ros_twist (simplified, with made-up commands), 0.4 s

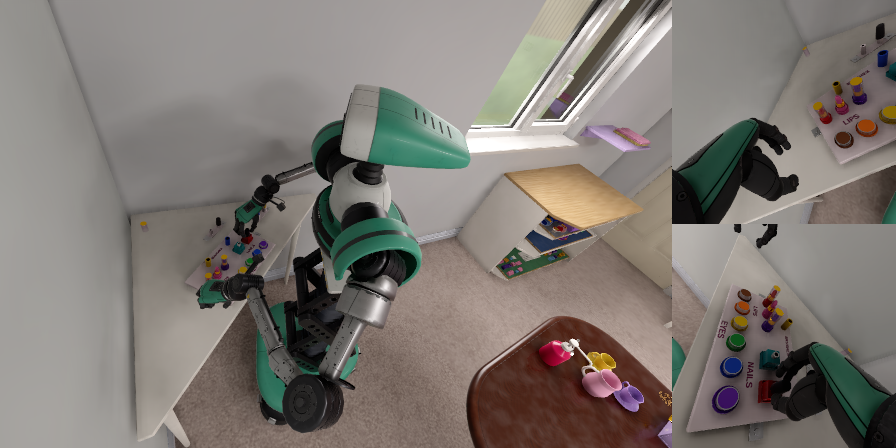R 294 -266 68, -1 0 -100, 84 55 -1, 24, tips 15 27 125, 24 66 125, 7 66 125, -10 40 66, -22 39 60. L 375 73 123, 0 0 -100, -90 43 0, 38, tips 15 -21 125, 24 -73 126, 6 -73 126, -10 -40 66, -21 -39 60. Base. Camera 292 572 1019, -28 -66 -70, -96 16 23

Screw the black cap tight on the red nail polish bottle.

right_twist: {linear: {x: -0.001, y: -0.002, z: 0.000}, angular: {x: -0.02, y: -0.02, z: 1.97}}
right_gripper: {position: 0.023}
right_thumb: {thumb_x: 0.000, thumb_y: 0.000, thumb_z: 0.000}
right_index: {index_x: 0.000, index_y: 0.000, index_z: 0.000}
right_middle: {middle_x: 0.000, middle_y: 0.000, middle_z: 0.000}
right_ring: {ring_x: 0.000, ring_y: 0.000, ring_z: 0.000}
right_little: {little_x: 0.000, little_y: 0.000, little_z: 0.000}
left_twist: {linear: {x: 0.000, y: 0.000, z: 0.000}, angular: {x: 0.00, y: 0.00, z: 0.00}}
left_gripper: {position: 0.038}
left_thumb: {thumb_x: 0.000, thumb_y: 0.000, thumb_z: 0.000}
left_index: {index_x: 0.000, index_y: 0.000, index_z: 0.000}
left_middle: {middle_x: 0.000, middle_y: 0.000, middle_z: 0.000}
left_ring: {ring_x: 0.000, ring_y: 0.000, ring_z: 0.000}
left_little: {little_x: 0.000, little_y: 0.000, little_z: 0.000}
cmd_vel: {linear: {x: 0.000, y: 0.000}, angular: {z: 0.000}}
